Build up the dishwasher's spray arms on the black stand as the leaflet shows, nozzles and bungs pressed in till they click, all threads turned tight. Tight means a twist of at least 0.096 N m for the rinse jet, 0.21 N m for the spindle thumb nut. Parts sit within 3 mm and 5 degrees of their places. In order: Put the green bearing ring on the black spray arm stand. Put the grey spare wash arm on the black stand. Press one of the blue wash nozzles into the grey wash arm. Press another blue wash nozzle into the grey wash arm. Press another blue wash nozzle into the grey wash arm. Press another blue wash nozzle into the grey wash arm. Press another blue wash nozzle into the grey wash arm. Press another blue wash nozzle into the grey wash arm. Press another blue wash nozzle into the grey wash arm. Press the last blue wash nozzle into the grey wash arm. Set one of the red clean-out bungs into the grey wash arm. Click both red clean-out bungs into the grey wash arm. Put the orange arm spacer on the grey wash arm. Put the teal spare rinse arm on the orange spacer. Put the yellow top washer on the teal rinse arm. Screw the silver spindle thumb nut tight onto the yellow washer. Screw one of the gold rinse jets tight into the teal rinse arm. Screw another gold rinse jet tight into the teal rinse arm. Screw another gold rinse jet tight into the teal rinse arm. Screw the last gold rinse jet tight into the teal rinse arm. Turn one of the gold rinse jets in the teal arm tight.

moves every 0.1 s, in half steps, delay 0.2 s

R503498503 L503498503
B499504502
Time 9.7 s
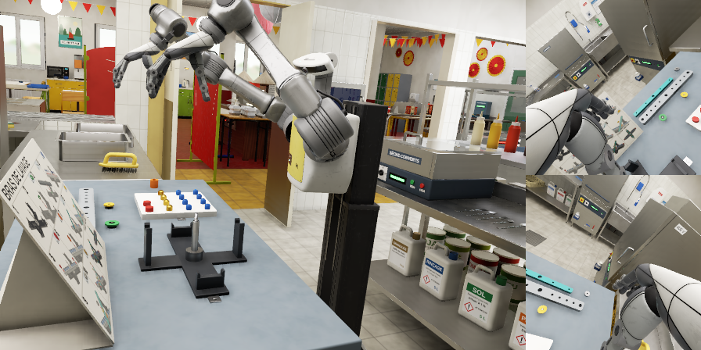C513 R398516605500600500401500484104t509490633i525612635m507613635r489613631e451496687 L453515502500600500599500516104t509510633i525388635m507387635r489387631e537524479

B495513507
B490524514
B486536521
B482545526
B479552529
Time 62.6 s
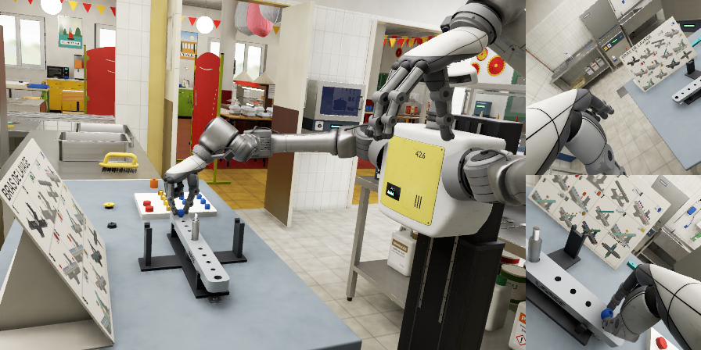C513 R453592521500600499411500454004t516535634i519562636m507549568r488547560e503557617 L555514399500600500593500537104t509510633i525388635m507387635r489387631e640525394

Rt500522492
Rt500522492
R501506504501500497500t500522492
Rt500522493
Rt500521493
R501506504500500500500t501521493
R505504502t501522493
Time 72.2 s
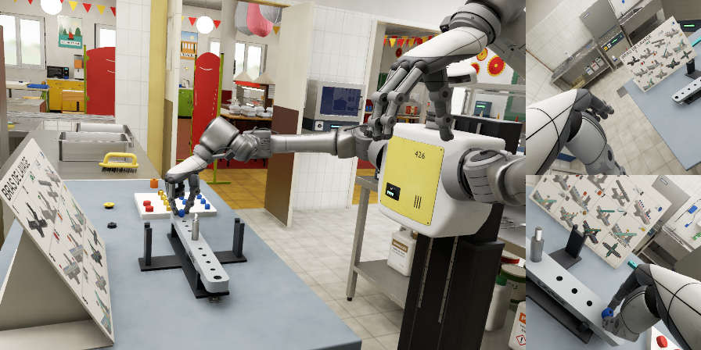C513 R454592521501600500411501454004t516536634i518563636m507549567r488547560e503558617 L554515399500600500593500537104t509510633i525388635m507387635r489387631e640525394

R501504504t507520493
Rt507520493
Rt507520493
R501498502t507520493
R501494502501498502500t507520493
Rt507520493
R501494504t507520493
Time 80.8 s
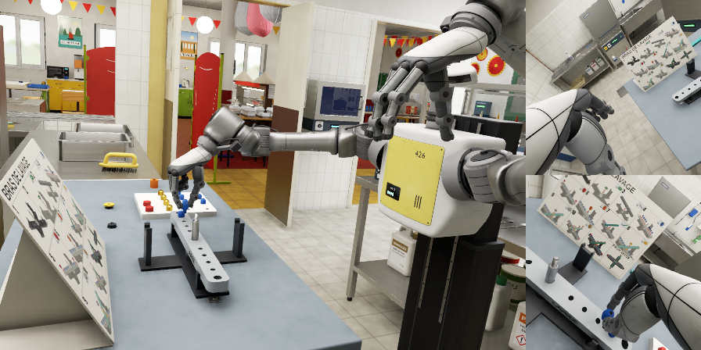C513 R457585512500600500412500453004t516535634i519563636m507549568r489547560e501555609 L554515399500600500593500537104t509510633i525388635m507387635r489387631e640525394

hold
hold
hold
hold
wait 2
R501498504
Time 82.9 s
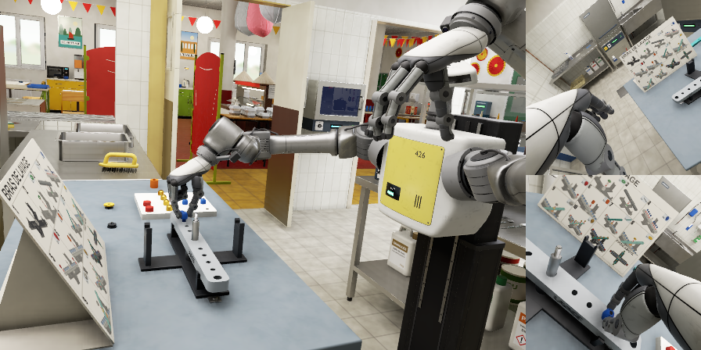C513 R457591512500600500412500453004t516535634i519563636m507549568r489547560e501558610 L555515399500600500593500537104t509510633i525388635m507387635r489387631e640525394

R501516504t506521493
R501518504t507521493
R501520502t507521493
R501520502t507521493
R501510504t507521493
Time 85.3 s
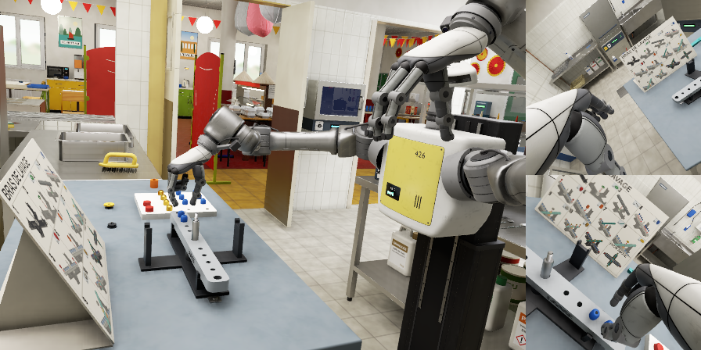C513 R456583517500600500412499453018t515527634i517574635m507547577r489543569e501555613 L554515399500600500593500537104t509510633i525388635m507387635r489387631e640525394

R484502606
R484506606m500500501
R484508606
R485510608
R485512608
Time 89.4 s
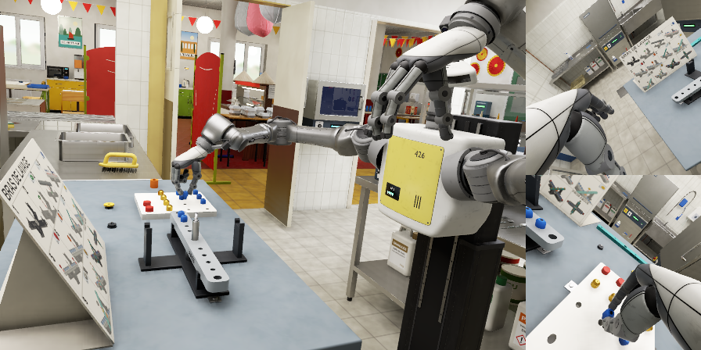C513 R447593576500600500411500455004t516536634i517564635m507547577r489543569e523550660 L554514399500600500593500537104t509510633i525388635m507387635r489387631e640525394

R519470408t501520493m500500497r500500497
R521474402t501520493m500500497r500501497
R521476402t501520493m500500497r500501497
R520478400t501520493m500500497e461502420
R520482400500498500500t501520493m500500497r500501498e465500417
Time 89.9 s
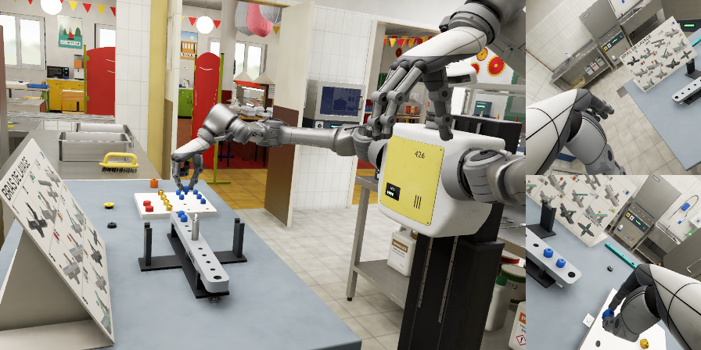C513 R451584554500600500411500455004t516536634i517564635m507547573r489544564e512551645 L554515399500600500593500537104t509510633i525388635m507387635r489387631e640525394

R522486400t501520493m500501497e466500410
R521490402t501520493r500501499
R520490400499498503500t501520493r500502499
R521494402t501520493
R518502416t501520493
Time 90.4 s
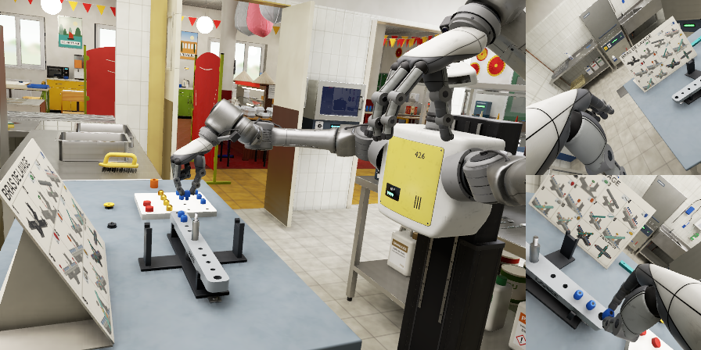C513 R456580526501600501411501454004t516536634i517564635m507548568r489545561e503551622 L554515399500600500593500537104t509510633i525388635m507387635r489387631e640525394

R516512434t501520493
R512524457t501520493
R505536479t501520493
R502536495t501520493
R502524499t501520493
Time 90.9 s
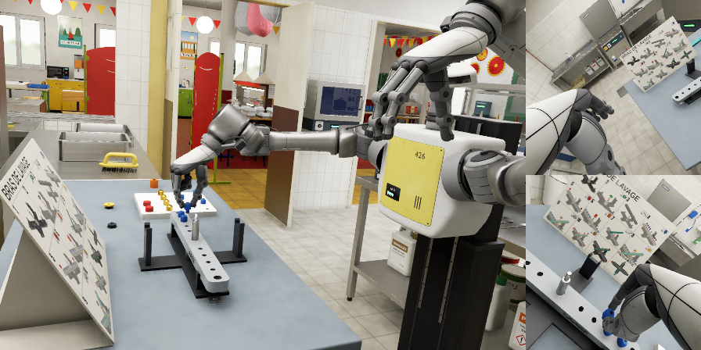C513 R460583505500600501412500453004t516536634i517564635m507548568r489547560e500554602 L554515399500600500593500537104t509510633i525388635m507387635r489387631e640525394

R503512501t501520493
Rt501520493e500498500
Rt501520493
Rt501520493
Rt501520493
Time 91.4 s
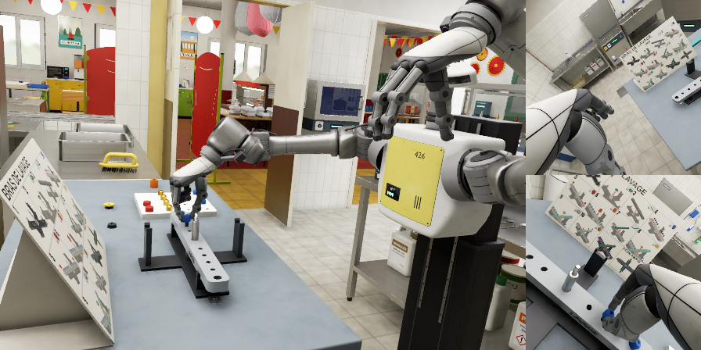C513 R460589503500600500412500453004t516536634i517564635m507548568r489547560e500557602 L554515399500600500593500537104t509510633i525388635m507387635r489387631e640525394

Rt501520493
R500498504t501520493
R500498506t501520493
Rt501520493
Rt501520493
Rt501520493
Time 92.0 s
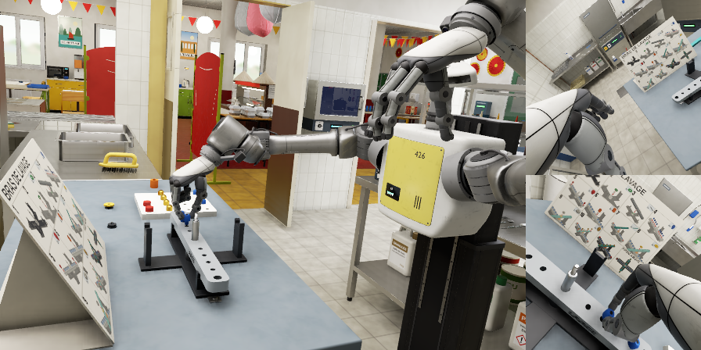C513 R460589504500600500412500453004t516536634i517564635m507548568r489547560e500557602 L554515399500600500593500537104t509510633i525388635m507387635r489387631e640525394

Rt501520493
R501500502t501520493
R501504502t501520493
R503506501t501520493
R503508503t500520493
R501506504t500520493
Rt500520493
Rt500520493
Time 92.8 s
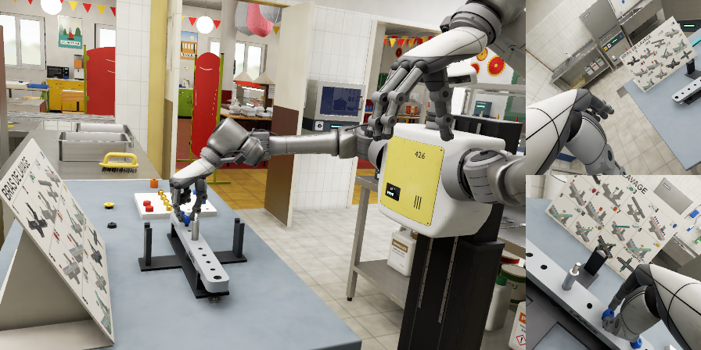C513 R460590504500600500412500453004t516536634i517564635m507548568r489547560e501558602 L554515399500600500593500537104t509510633i525388635m507387635r489387631e640525394

Rt500520493
Rt500520493
R501504502t500520493 Le502492499
R501510502t500520493
R501514504t500521493
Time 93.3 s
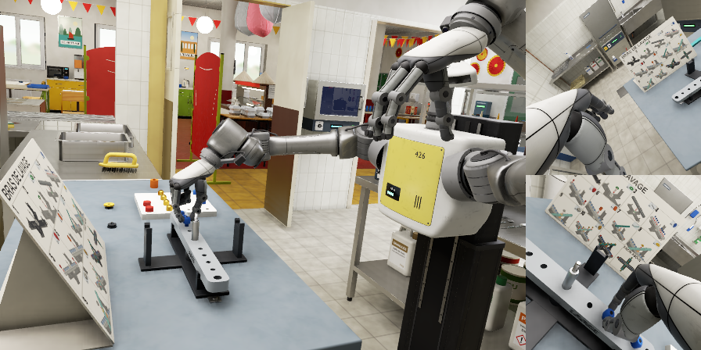C513 R460591504500600500412500453004t516536634i517564635m507548568r489547560e501558602 L554515399500600500593500537104t509510633i525388635m507387635r489387631e640525394

R501518504t500521493
R501518502t500520493
R501520502t500520493
R501516504t500521493
R501504502t500521493
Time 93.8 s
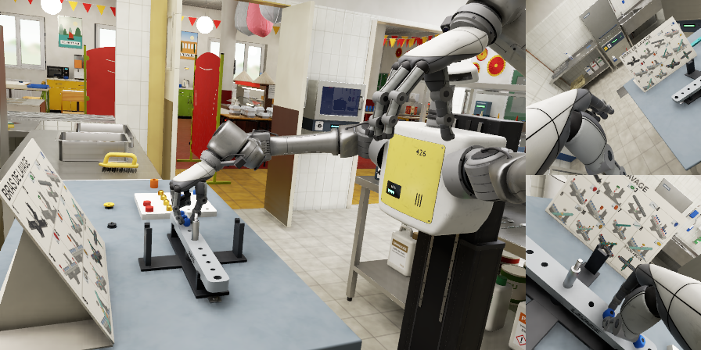C513 R460592504499600500412499453004t516536634i517564634m507548568r489547560e501558603 L555514399500600500593500537104t509510633i525388635m507387635r489387631e641524394

R501498502t500521493
R501498502t500521492
Rt500521492
R501498504t500521492
Rt500521493
Rt500510497i502490497
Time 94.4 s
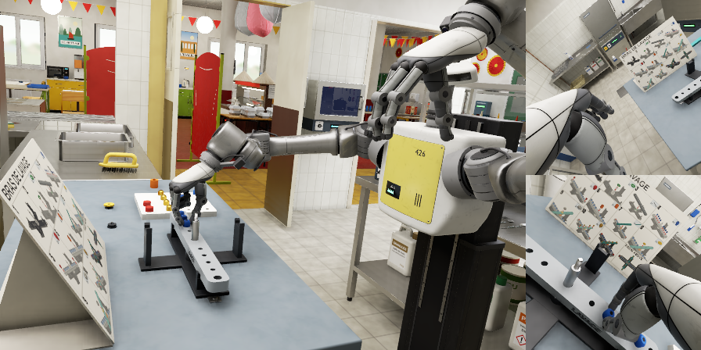C513 R460593504500600500412500453004t516536634i517564634m507548568r489547560e501559602 L554515399500600500593500537104t509510633i525388635m507387635r489387631e641524394

Rt500499500i500499500
Ri500501500
hold
Rt500499500
Ri500501500
R501488504t499495500i499505500m500500501
R501470504t499494500i499508500m500500502r500498505
R502456512t499496500m500499507
R503452525i500503500m500499505r500499506
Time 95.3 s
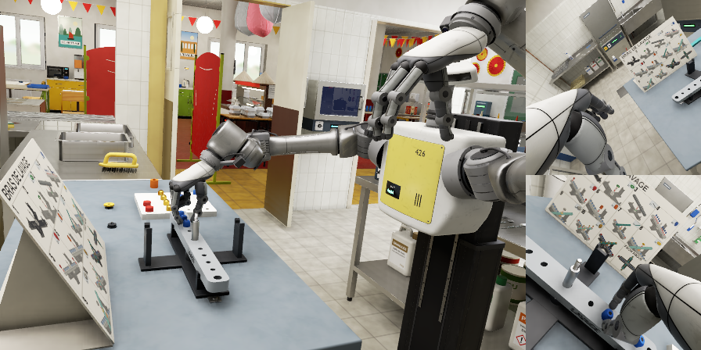C513 R460591504500600500412500453012t515531634i516569635m507548568r489547560e501558603 L554515399500600500593500537104t509510633i525388635m507387635r489387631e641524394

R501460549m499499507r500499506
R501476577m499500506r500499505
R500490596499502498500r500499503e513488585
R502496606r500499502
R501500611m500500501
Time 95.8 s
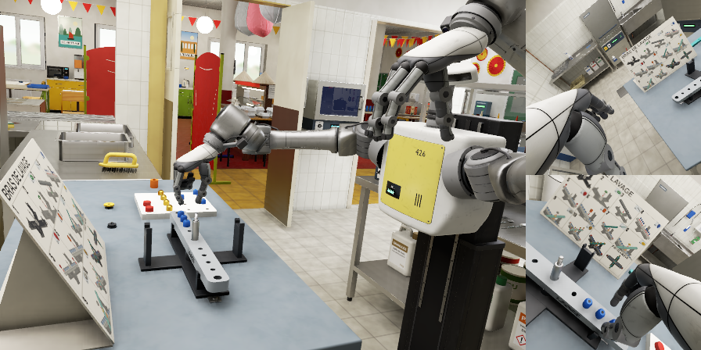C513 R460582517499600500412499453016t515528634i516574635m507547578r489544570e501553612 L554515399500600500593500537104t509510633i525388635m507387635r489387631e641524394

R501504611m500500501
R501506611
R501510611
R500512609
R502512608
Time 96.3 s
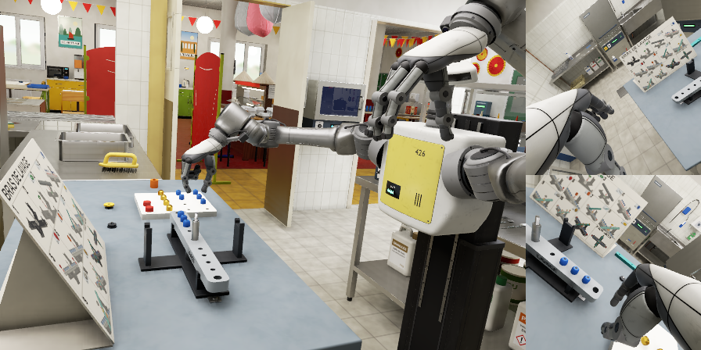C513 R460583546500600499411499454016t515528634i516574635m507547580r489543571e510551639 L554515399500600500593500537104t509510633i525388635m507387635r489387631e641524394

R502514608e558472581
R502518608502502499500
R501524594
R502534572
R501544547
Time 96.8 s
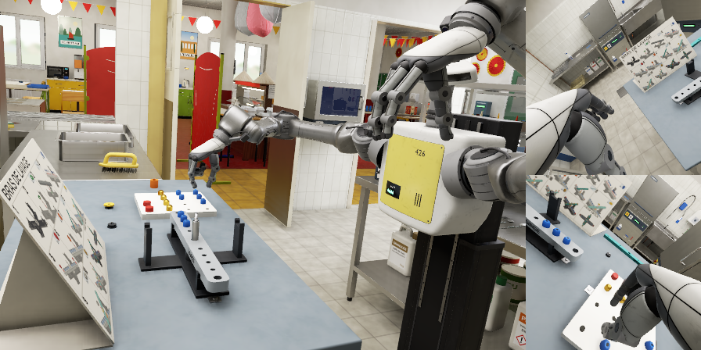C513 R460587576500600500411500455016t515528634i516574635m507547580r489543571e526545663 L554514399500600500593500537104t509510633i525388635m507387635r489387631e641524394

R500554523
R501550508
R503536501
R503520501
R503508501
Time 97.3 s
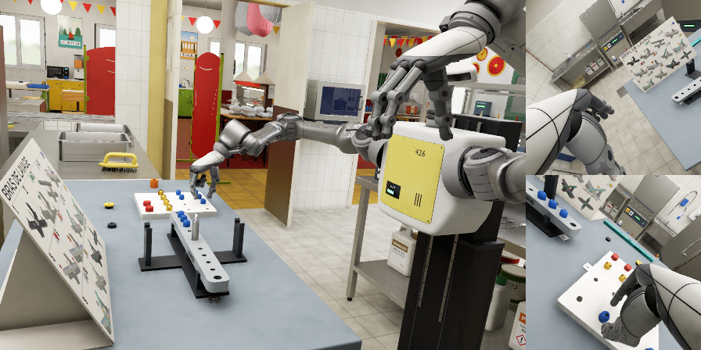C513 R460600584500600500411500455016t515528634i516574635m507547580r489543571e533546670 L554515399500600500593500537104t509510633i525388635m507387635r489387631e641524394

hold
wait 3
R502498499
R503498497
hold
hold
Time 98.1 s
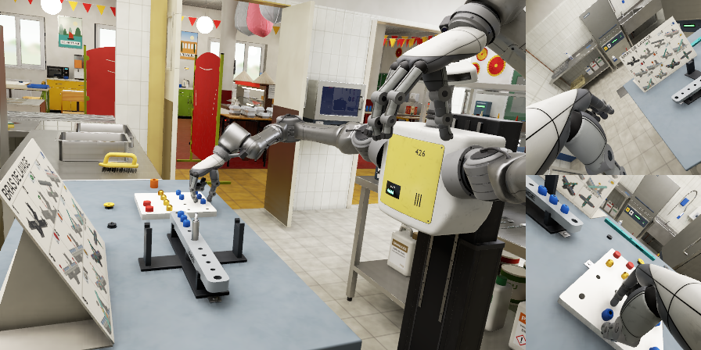C513 R460602584500600500411500455016t515528634i516574635m507547580r489543571e533548670 L554514399500600500593500537104t509510633i525388635m507387635r489387631e641524394

hold
Rt501503500i500498500
Rt501504500i500497500
Rt501504500
Rt501503500i500497500
Rt501503500i500497500
Rt501503500i500497500
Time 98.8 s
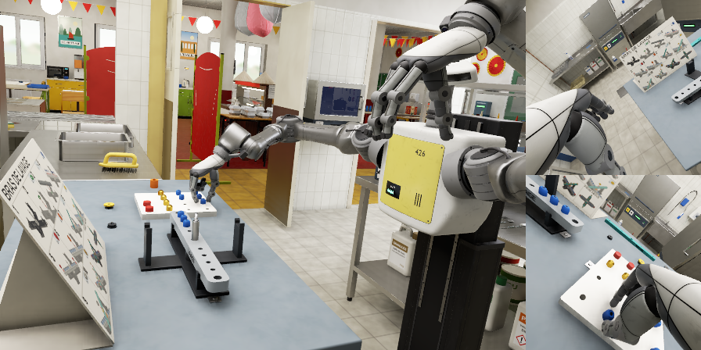C513 R460602584500600500411500455012t515532634i517572635m507547580r489543571e533548670 L554514399500600500593500537104t509510633i525388635m507387635r489387631e641524394

Rt501503500i500496500
Rt500499500
Ri500496500
R501496502i500496500
R501486502t500499500i500496500
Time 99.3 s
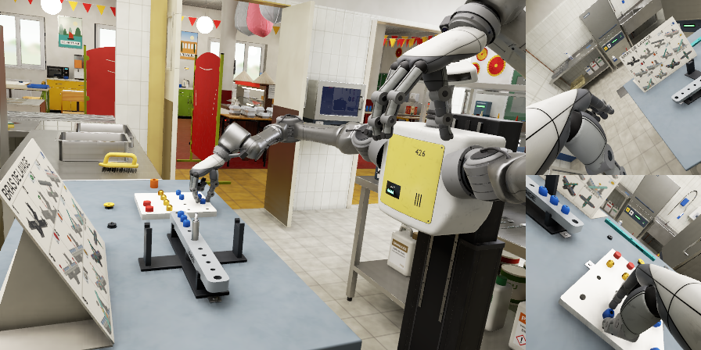C513 R461602584500600500411500455007t516534634i517568635m507547580r489543571e533548670 L554514399500600500593500537104t509510633i525388635m507387635r489387631e641524394

R502470499
R504456492t501508498i501494498m500500499r500500499
R504446483t501517495i502487495m500500497r500500497
R504448460t502523492i503482492m500500496
R503458435t502521493r500500497
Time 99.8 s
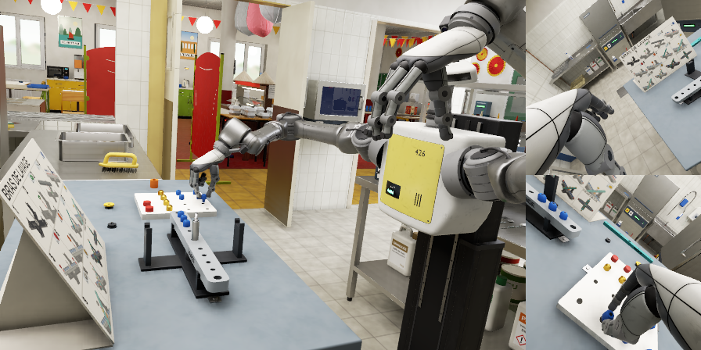C513 R460596583500600500411500455006t516533634i517564635m507547580r489543571e532546670 L554514400500600500593500537104t509510633i525388635m507387635r489387631e641524394

R502468416t502520494i504482493m500500497r500500497
R505472404t501520494i503482493m500500497r500500497e438520427
R507474399t502520493m500500497r500500497e441516422
R507476399t502520493i502481492m500500497r500501497e442514413
R505478400t502520493m500500497r500501497
